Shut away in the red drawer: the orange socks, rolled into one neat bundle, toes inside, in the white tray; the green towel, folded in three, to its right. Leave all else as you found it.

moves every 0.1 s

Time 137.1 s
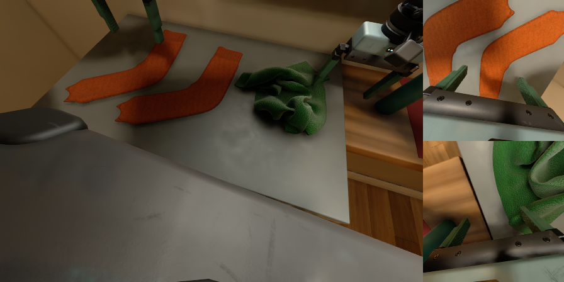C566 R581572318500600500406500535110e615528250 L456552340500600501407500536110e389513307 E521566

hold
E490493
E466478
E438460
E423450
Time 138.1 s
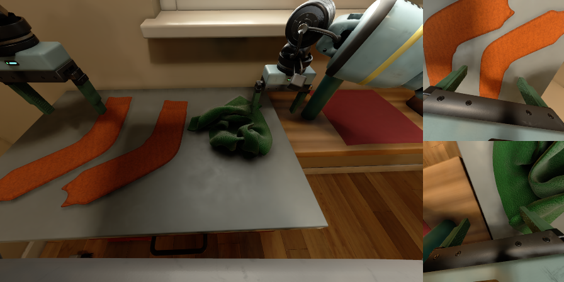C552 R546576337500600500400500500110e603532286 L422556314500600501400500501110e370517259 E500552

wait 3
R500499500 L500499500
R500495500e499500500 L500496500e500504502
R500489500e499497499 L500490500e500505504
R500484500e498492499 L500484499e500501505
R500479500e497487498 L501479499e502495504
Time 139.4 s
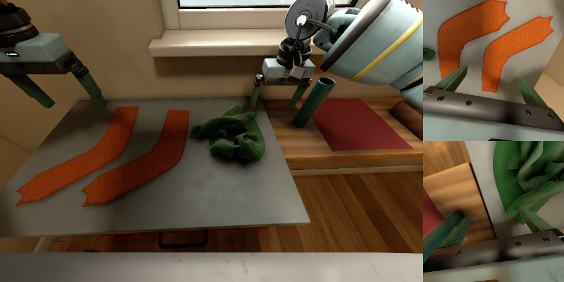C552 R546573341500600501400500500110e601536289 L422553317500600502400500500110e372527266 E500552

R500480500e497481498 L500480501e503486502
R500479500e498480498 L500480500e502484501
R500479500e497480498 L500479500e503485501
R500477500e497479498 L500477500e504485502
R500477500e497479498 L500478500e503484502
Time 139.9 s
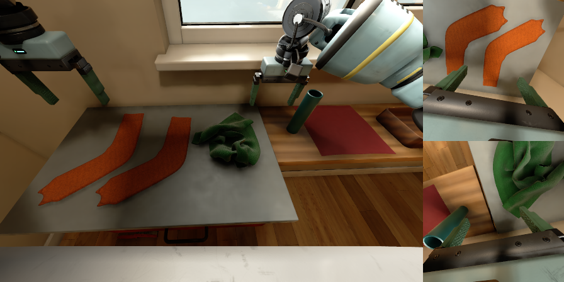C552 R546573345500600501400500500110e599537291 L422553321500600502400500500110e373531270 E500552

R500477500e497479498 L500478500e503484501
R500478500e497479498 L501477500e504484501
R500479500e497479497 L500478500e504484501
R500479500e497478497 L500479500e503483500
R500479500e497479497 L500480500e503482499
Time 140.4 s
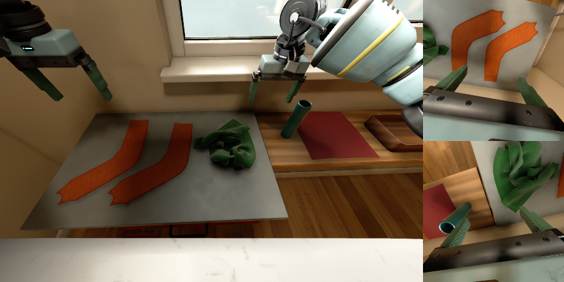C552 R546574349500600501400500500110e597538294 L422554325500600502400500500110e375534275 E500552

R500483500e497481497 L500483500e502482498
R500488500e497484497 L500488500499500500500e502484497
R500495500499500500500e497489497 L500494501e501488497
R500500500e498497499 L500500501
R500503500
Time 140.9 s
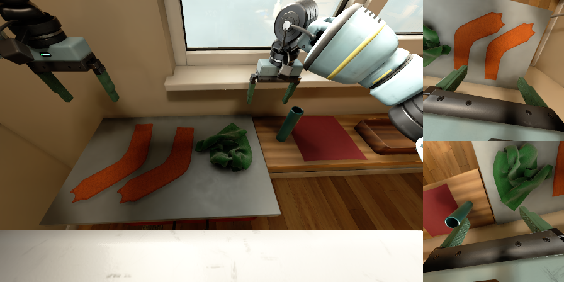C552 R546578353500600500400500500110e596541297 L422558329500600501400500500110e376537278 E500552

hold
hold
hold
hold
B500503500
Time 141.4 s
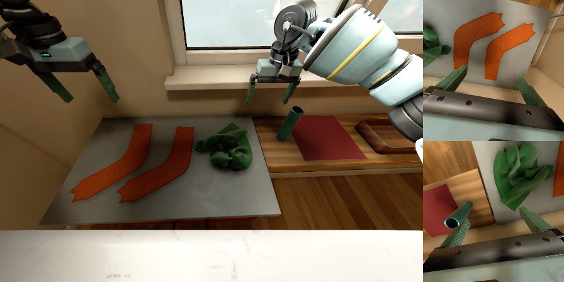C552 R546578352500600500400500500110e596541296 L422558329500600501400500500110e376537277 E500552

B500507501
B499512501
B499516501
B499520501
B498523502
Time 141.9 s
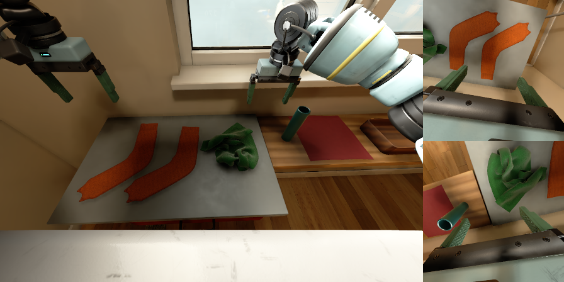C552 R546578352500600500400500500110e596541297 L422558329500600501400500500110e376537277 E500552

B498527502
B498530502
B498532502
B498534503
B498536503
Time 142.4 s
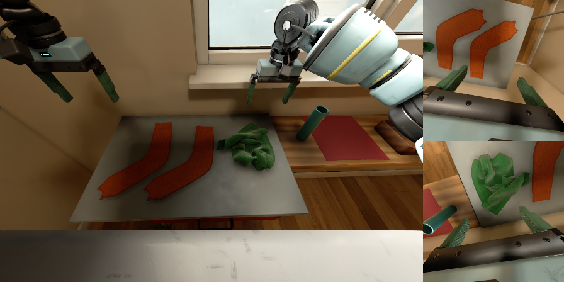C552 R546578352500600500400500500110e596541296 L422558329500600501400500500110e376537277 E500552

B497537503
B497538503
B498538503
B498537503
B498536503
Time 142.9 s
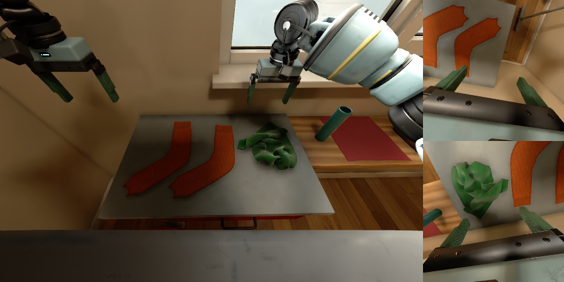C552 R546578352500600500400500500110e596541296 L422558329500600501400500500110e376537277 E500552

B498535503
B498533502
B498530502
B498527502
B498524502
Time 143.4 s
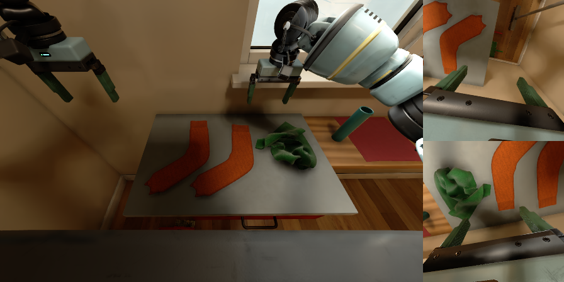C552 R546578352500600500400500500110e596541296 L422558329500600501400500500110e376537277 E500552

B498521502
B499517501
B499513501
B500508501
B500504500
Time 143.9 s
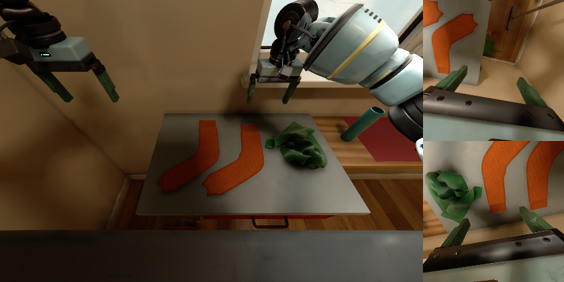C552 R546578352500600500400500500110e596541296 L422558329500600501400500500110e376537277 E500552

hold
hold
hold
hold
hold
hold
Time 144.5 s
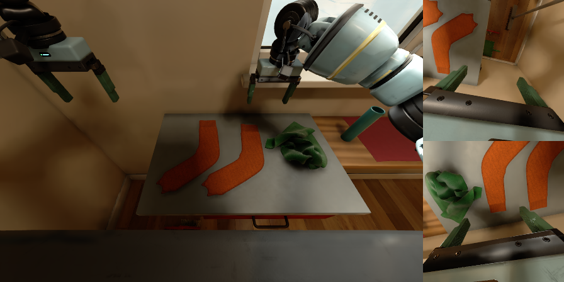C552 R546578352500600500400500500110e596541296 L422558329500600501400500500110e376537277 E500552

R499500499500500501500
R497501498499500502500
R495502497499501503500
R492503497498501504500e500498500
R491503495497501505500e502497499
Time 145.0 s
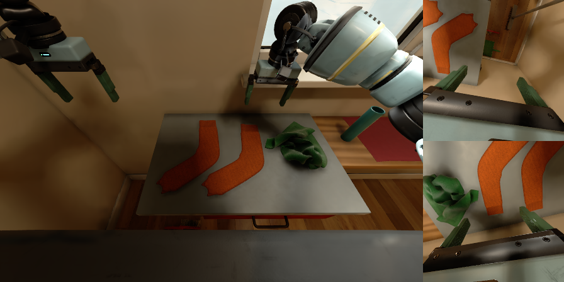C552 R543579351495600498400495501110e596541296 L422558329500600501400500500110e376537277 E500552

R489502494497501506500e502498499
R487503492496502507500e502500499
R485502492496503509500e504499498
R484503490495503510500e504499498
R482502489494504511500e504499498
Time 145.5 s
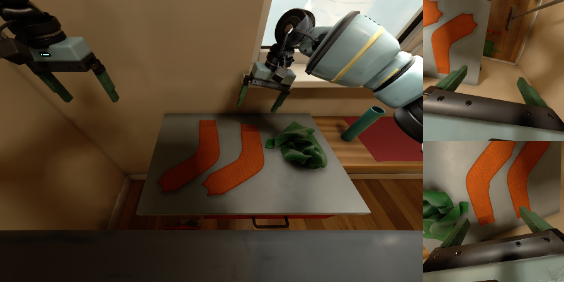C552 R535580346479597490402480506110e598540296 L422558329500600501400500500110e376537277 E500552

R480501488493505511500e504499498
R479501487492505512500e504500498
R478497487491506513500e504499498
R478496486489508514500e505499497
R478495486488509514500e506500497
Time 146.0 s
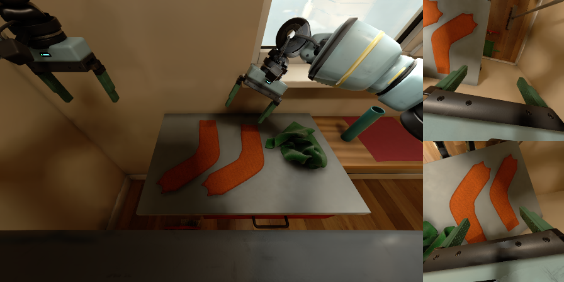C552 R523580339455587478412460523110e600540295 L422558329500600501400500500110e376537277 E500552

R477491487487510515500e506499497
R477490488485512515500e506500497
R477486491484514515500e506498496
R478485493483515515500e506499496
R479483496481517515500e507499496
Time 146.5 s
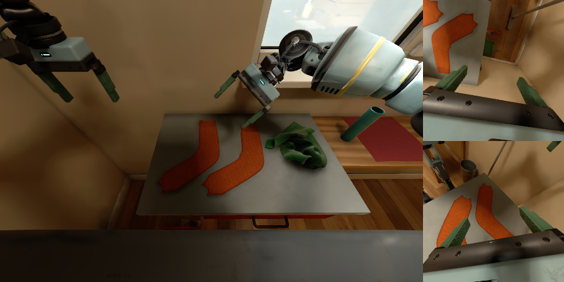C552 R511573334427562471435450557110e603539293 L422558329500600501400500500110e376537277 E500552

R480481501478520515500e507500496
R480478506476522515500e507501496
R482475512473524515500e506499496
R484475519468527515500e505500497
R486472527463530516500e505500497
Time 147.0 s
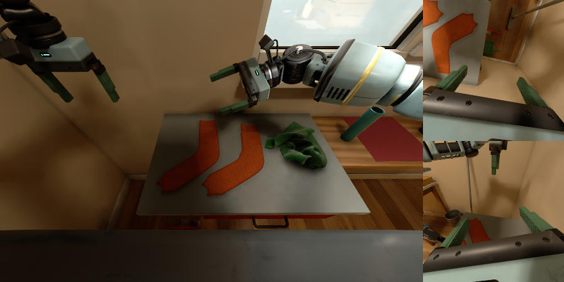C552 R501560340404527488483481597110e606539291 L422558329500600501400500500110e376537277 E500552

R489477532459531515500e504502498
R493479534458530515500e504503498
R497483534458528515500
R500488532458526515500
R503491531458525516500
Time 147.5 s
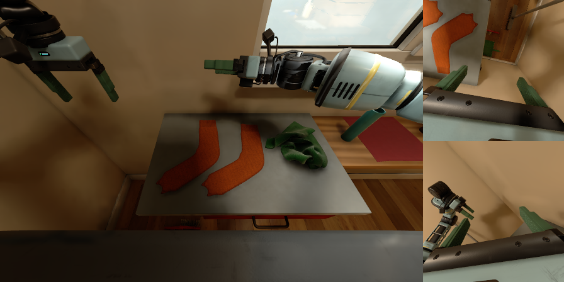C552 R498550358404506529527559576110e607539290 L422558329500600501400500500110e376537277 E500552

R505496528459524517500
R508501525460523517500
R510505523460522518500
R512507520461522519500e500504500
R513512516462522519500e500503500
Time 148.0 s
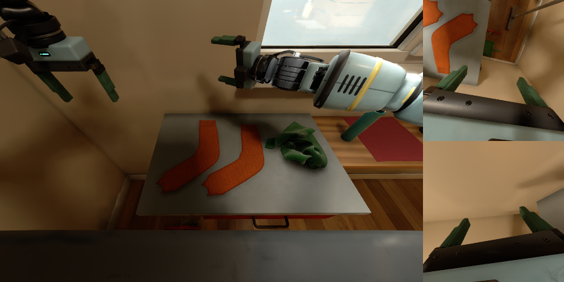C552 R503552371421512561516599501110e608540290 L422558329500600501400500500110e376537277 E500552

R514514513463523519500e500502500
R515519508464523519500e499502501
R515520504466523518500e500501500
R516522501467523517500e500501500
R516523497468523517500e498501501
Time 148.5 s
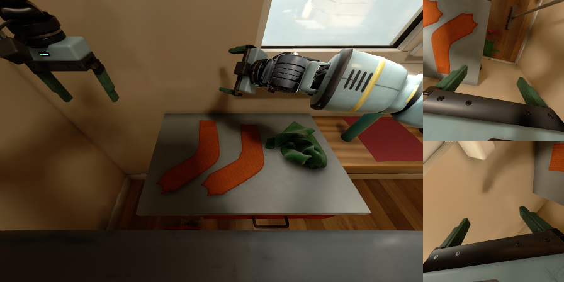C552 R512563373444535575471576442110e607541290 L422558329500600501400500500110e376537277 E500552

R516525493470523516500e500502500
R516524490472524514500e500500500
R516525487473524512500e499500501
R515522484475523511500e500500500
R515521482477523510500e500501500
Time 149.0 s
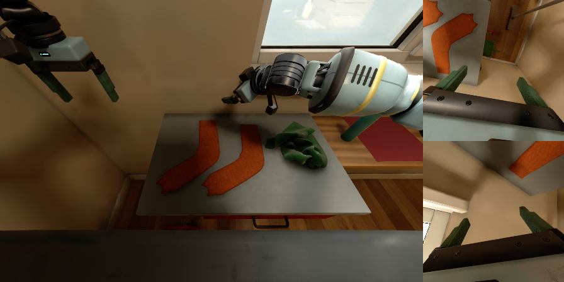C552 R520576367464562570429531437110e607541290 L422558329500600501400500500110e376537277 E500552

R515520480479523508500e498501501
R514519479480522506500e499501501
R513516479482521505500e499500501
R513514479484520504500
R512512479486519503500
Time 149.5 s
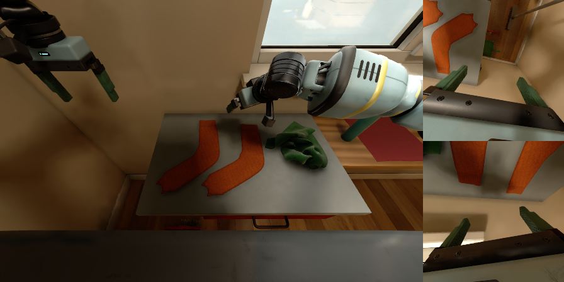C552 R528585355483581556406504465110e607542291 L422558329500600501400500500110e376537277 E500552

R512511479487517502500
R511509480488516501500
R511507481490515500500
R509506483491513500500
R509505485492512500500
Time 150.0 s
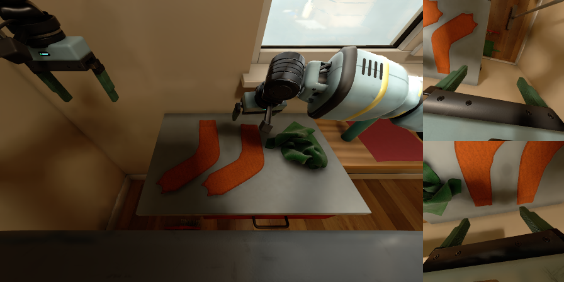C552 R534589345495591542400498493110e607542291 L422558329500600501400500500110e376537277 E500552

R507504487494510499500
R506503488495508499500
R505502490496507499500
R504501493497505499500
R502501496498503500500
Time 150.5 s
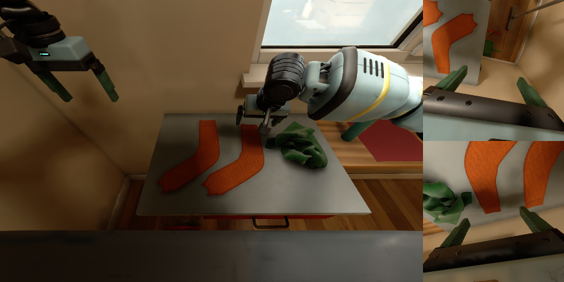C552 R537590340502594535400500506110e607542291 L422558329500600501400500500110e376537277 E500552

R502500498499502500500
R501500499
hold
hold
R500504508498500500460 L519514495500507500460e501493500
R499509517497500500460 L538529490500514500460e504486502
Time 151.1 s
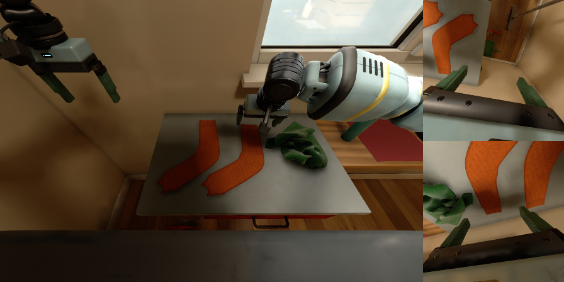C552 R537591341502594534400500507108e606543291 L425560328500600501400500504103e376536278 E500552

R499511521497500500460 L546534488500517500460e509492508
R499511520497500500460 L546534488500517500460e514503514
R499510520497500500460 L545534488500517500462e518510518
R498509520497499500472 L546534488500517499500e522513520
R499511519497500500500 L546535487499517499500e524515520
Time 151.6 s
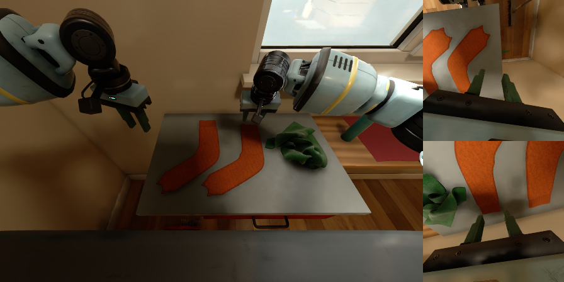C552 R536597352502596527400501507037e600545295 L450579322500600501407499536036e384537285 E500552

R499511518498500501500 L545533488500517500500
R499514516498500501500 L545534487500517500500
R499515514499500500500 L545534487500517499500
R498516513501500500500 L545533488500517499500
R499520510503500500500 L545533488500517500500e538515517
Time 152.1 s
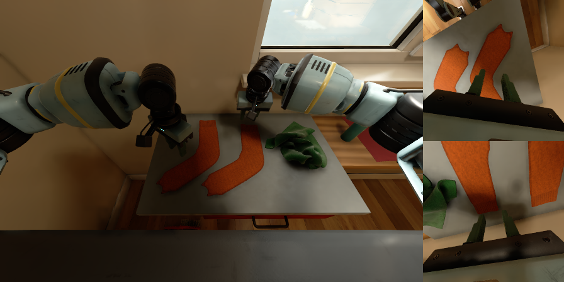C552 R535605360502597525400500507036e594549297 L475598315500600500423500564036e401547296 E500552

R499521508503500500500 L546533488500517500500e540515515
R499521508503500500500 L546533488500517500500e541523511
R499520508503500500500 L545533489500517499500
R499520507503500499500 L541532489500515499500
R500513504 L526519493500510500500
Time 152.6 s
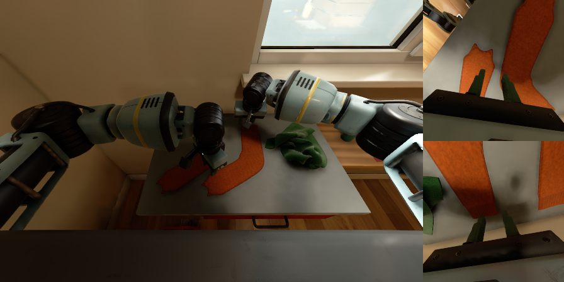C552 R535616365502595530400500507036e591555298 L499616309500600500446500584036e423558301 E500552

R500504501 L509505497
hold
hold
hold
hold
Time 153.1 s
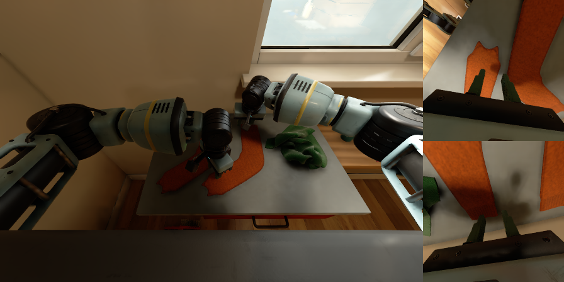C552 R535617365503595531400500507036e591556297 L501617308500600500449500586036e426558301 E500552

hold
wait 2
R501510510500500501500 L500513502
R501519518 L500524503
R500520513 L500522502500500499500
R499512505 L500512501
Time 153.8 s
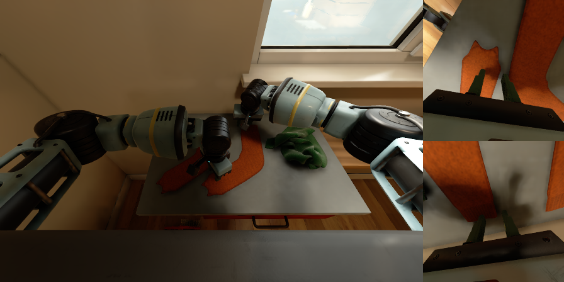C552 R535623370502595530400500507036e587559298 L501624309500600500449500586036e426562300 E500552

R500506500 L500506500
R500502499
hold
hold
hold
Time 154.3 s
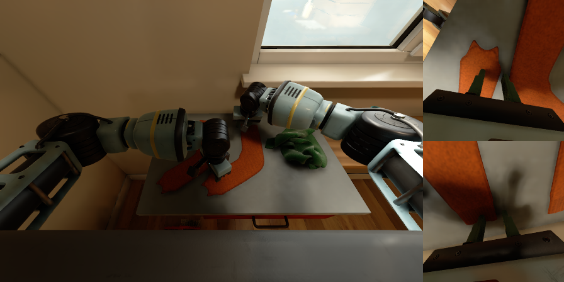C552 R535625370502595531400500507036e587560298 L501626309501600500449500586036e426563300 E500552

R500502500 L500502500
R500504500 L500504500
R500505500 L500505500
R500504501 L500504500
R500504500 L500504500
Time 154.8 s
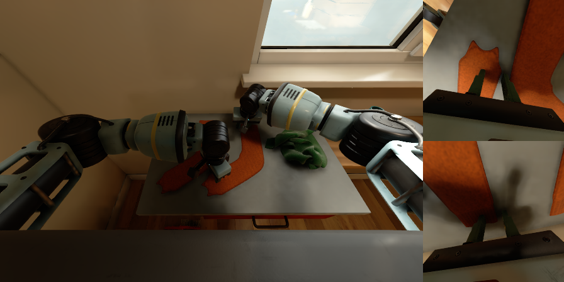C552 R535627370502595531400500507036e586561298 L501628309501600500449500586036e426564300 E500552

R500505500 L500505500
R500500500 L500500500
hold
hold
hold
hold
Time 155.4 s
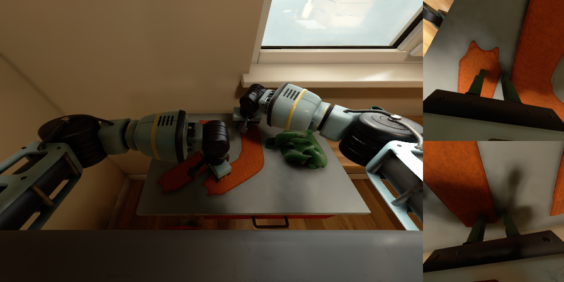C552 R535627370502595531400500507036e586561298 L501627309501600500449500586036e426564300 E500552

hold
hold
R500501500 L500501500
hold
hold
R500501500500500500464 L500501500500500500464
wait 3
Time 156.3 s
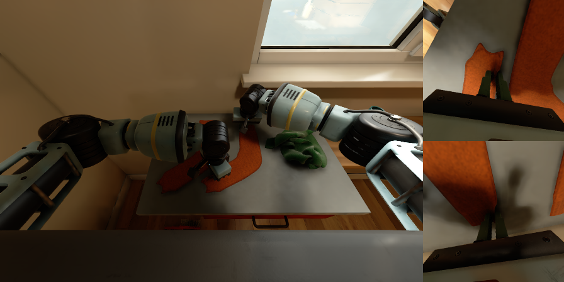C552 R535627370502595531400500507003e586561298 L501627309501600500449501586006e426565300 E500552

hold
hold
hold
hold
hold
R498486500504500500500 L499485500
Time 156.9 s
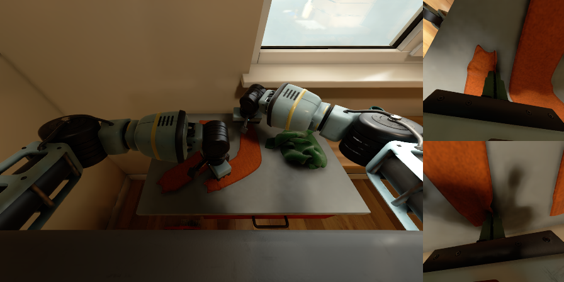C552 R535626370502595531400500507003e586561298 L501627309501600500449501586003e426564300 E500552

R496470499508500499500 L497470498500499501500
R491463498509499499500 L493463495500498501500
R484467495508498500500 L490466491500497500500
R477470493508496500500e500486502 L485469488500495500500
R472472492508494500500e496486504 L482472485500494501500
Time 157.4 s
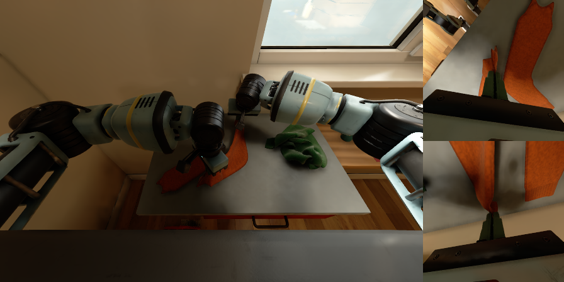C552 R526609367501589546400499502003e590554298 L496609305500600501444500583002e421557301 E500552

R468473491507494500500e491488505 L480473483500494501500e482484498
R468476490506494500500 L480476482499494501500
R479483494505496500500 L487484489
L495496496
R500501501
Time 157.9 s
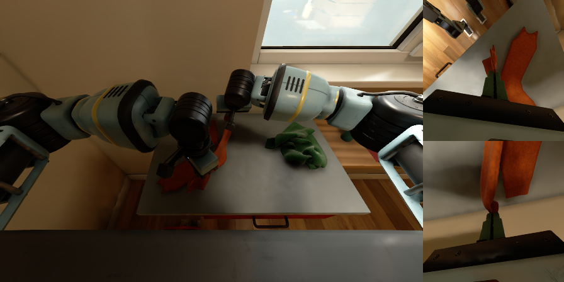C552 R516600364497585553400500496003e586550300 L489600299499600500439500579002e414551300 E500552

hold
hold
hold
R499500500
R499500500
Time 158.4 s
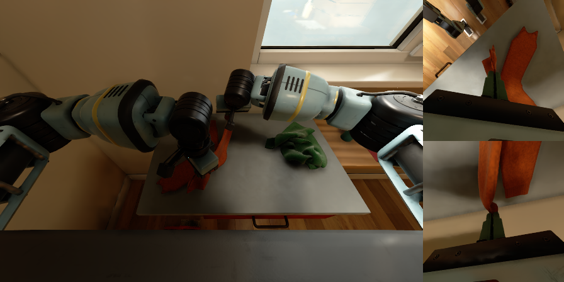C552 R516600364497585553400500495003e586550300 L489600299499600500439500579002e414551300 E500552

L500500500500499500500
hold
hold
hold
hold
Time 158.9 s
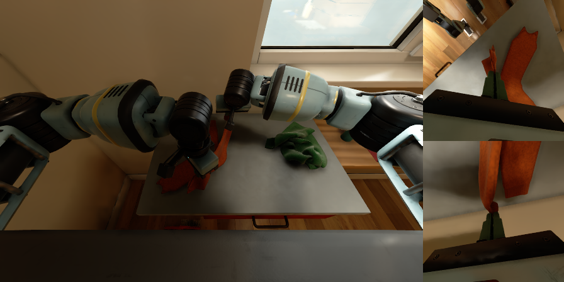C552 R516600364497585553400500495003e586550300 L489600299499600500438500579002e414551300 E500552

R488511504497499499500 L488511505
R475522509494499499500 L475522511
R469528511493500499500 L468527513500501499500
R469526512493500500500 L469526513
R471525511 L471525512
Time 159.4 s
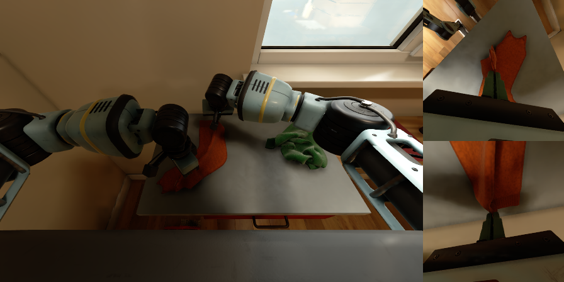C552 R502612369498590543400500495003e570555302 L476612304500600500439500579002e402556295 E500552

R472524511 L472524512
R473522511e461508498 L473523511
R474519511 L474520511
R477516510 L477516509
R481514507 L481512508e486500491
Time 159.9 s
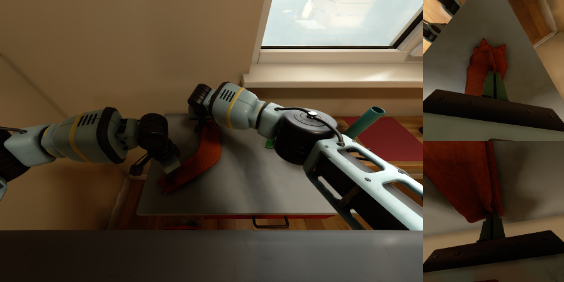C552 R488623375498590543400500495003e548561300 L462623310500600500439500579002e390561287 E500552

R489506504 L489507504e492498495
R497502501
R501500501500500500500 L501500500
hold
hold
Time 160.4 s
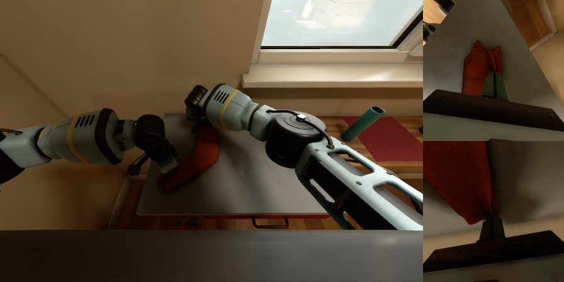C552 R487624376498590544400500495003e543561299 L460624311500600500439500579002e388560286 E500552

R499500499500500500533 L500500500500500500540
L500500500500500500540
R501500500 L500500500500500500540
L500500500500500500533
hold
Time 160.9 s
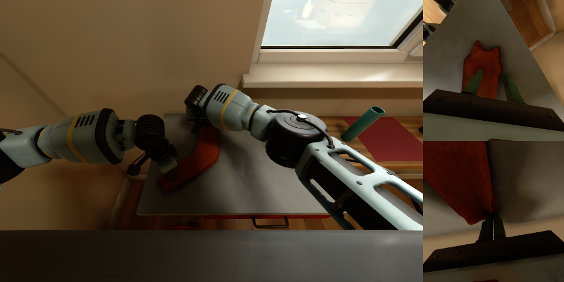C552 R487624376498590544400500495012e543561299 L460624311500600500439500579050e388560286 E500552

hold
hold
hold
R500497499 L500498500500502499500
R504481493 L499490500500511499500
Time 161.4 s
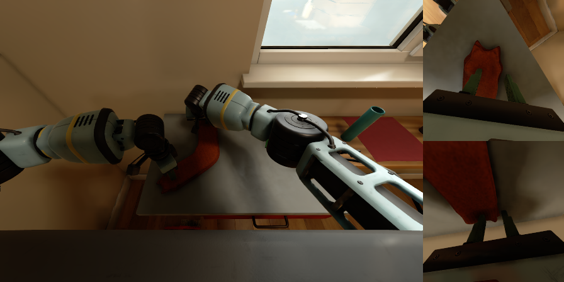C552 R487623375498590544400500495036e543561299 L460623311501600500442500581050e388560286 E500552

R509465486499498499500 L498481500500520500500
R518462480497489496500 L497481498500525500500
R526469476493480492500e542478507 L497486495500526500500
R533474474491476490500 L496492493500526500500
R537477473491475490500 L496496492500525500500
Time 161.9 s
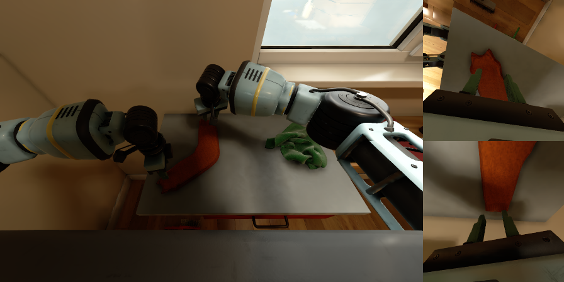C552 R500606363497594535407510466036e564551303 L458616308500600500485500599050e386555285 E500552

R540480473491475490500 L496499490500525500500e495495497
R540482474492475490500 L496500490500526500500e495494497
R540485476493474491500 L496500490500526500500
R540489479494473492500 L496500491500526500500
R540493481495473493500 L496500491500526500500
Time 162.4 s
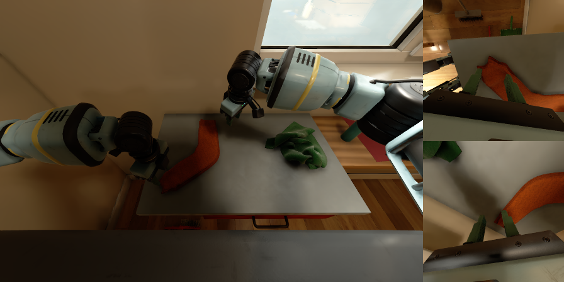C552 R521598350499597523436517425036e586545300 L456616303500600500533500594050e383553283 E500552

R540495483495473494500e536492487 L496500490500525500500
R540496484495473495500e535492485 L496500490500525500500
R540496485496473495500 L496500490500526500500
R540498485496473495500 L496500490500526499500
R537498485496475495500 L497500491500524499500
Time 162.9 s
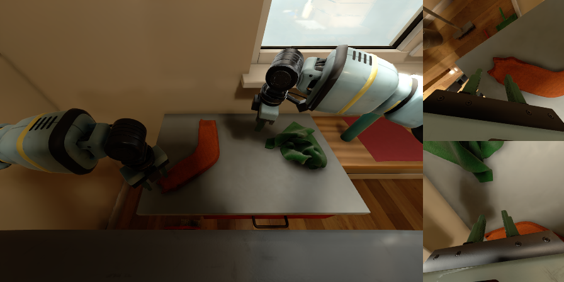C552 R543596342499599515482515403036e606542292 L454616298501600500573499568050e380553281 E500552

R523498491497484496500 L498500495500515500500
hold
hold
hold
hold
hold
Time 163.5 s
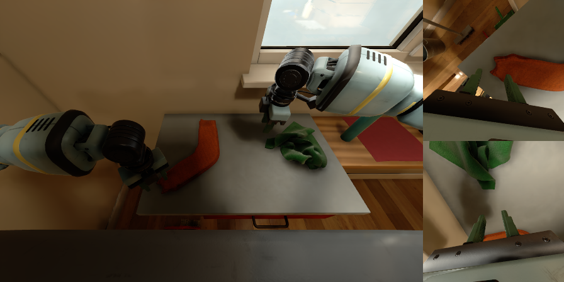C552 R547596341500599514491514401036e610542289 L454616297501600500579499561050e379552280 E500552

R501500500
hold
hold
hold
L504517505502500497500
L508533509505500494500
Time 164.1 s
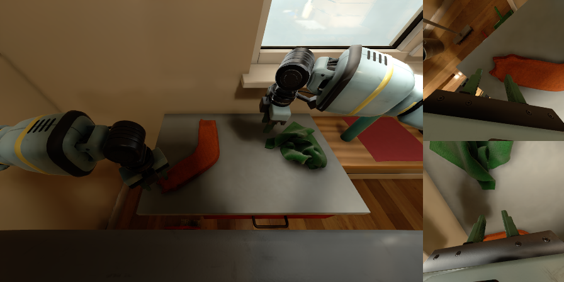C552 R547596341500599514491514401036e610542289 L454618298502600501579497561050e379554280 E500552

L506531506e502514499
L502519502
L501509500
hold
hold
